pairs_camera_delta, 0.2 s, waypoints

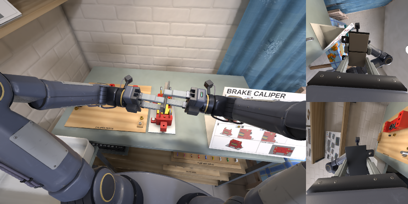R 50 -17 483, -98 -17 13, 5 43 90, 56. L 26 7 473, 98 16 -13, -5 -42 -90, 50. Base. Head 12 50. Camera 1462, 0 -64 -77

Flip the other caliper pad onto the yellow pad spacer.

R: position x=+0 y=+0 z=+0 rotation rx=-0.2 ry=+0.1 rz=+0.0 grip=-10 | L: position x=+1 y=+0 z=-1 rotation rx=+0.2 ry=+0.1 rz=+0.0 grip=+14 | base forward=+0 left=+0 turn_left=+0.0
